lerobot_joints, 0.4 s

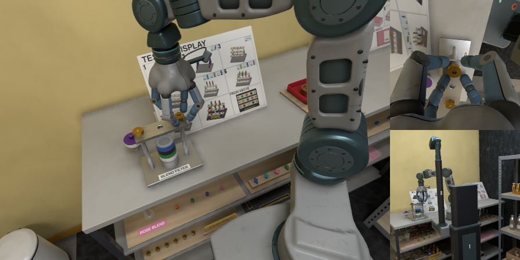R joints 30 -82 7 96 -1 78 -98, 420 197 185, 0 0 -100, -87 49 0, 37, tips 0 -28 157, 28 0 158, 0 28 157, -28 0 157. Torso joints 573. Base. Camera -35 208 553, 72 -7 -69, -20 -97 -11
{"j1.pos": 29.7, "j2.pos": -81.8, "j3.pos": 6.8, "j4.pos": 95.7, "j5.pos": -0.7, "j6.pos": 77.7, "j7.pos": -98.2, "grip.pos": 23, "thumb_x.pos": 0.0, "thumb_y.pos": -28.0, "thumb_z.pos": 157.0, "index_x.pos": 28.4, "index_y.pos": 0.0, "index_z.pos": 157.7, "middle_x.pos": 0.0, "middle_y.pos": 28.1, "middle_z.pos": 157.5, "ring_x.pos": -27.8, "ring_y.pos": 0.0, "ring_z.pos": 157.4, "t1.pos": 572.8, "forward.pos": 0.0, "left.pos": 0.0, "turn_left.pos": 0.0}

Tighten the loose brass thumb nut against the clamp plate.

{"j1.pos": 35.1, "j2.pos": -88.1, "j3.pos": 10.1, "j4.pos": 91.9, "j5.pos": 1.1, "j6.pos": 78.1, "j7.pos": -143.0, "grip.pos": 12, "thumb_x.pos": 0.0, "thumb_y.pos": -21.5, "thumb_z.pos": 157.6, "index_x.pos": 19.4, "index_y.pos": 0.0, "index_z.pos": 157.7, "middle_x.pos": 0.0, "middle_y.pos": 19.6, "middle_z.pos": 157.5, "ring_x.pos": -20.3, "ring_y.pos": 0.0, "ring_z.pos": 157.0, "t1.pos": 573.3, "forward.pos": 0.0, "left.pos": 0.0, "turn_left.pos": 0.0}
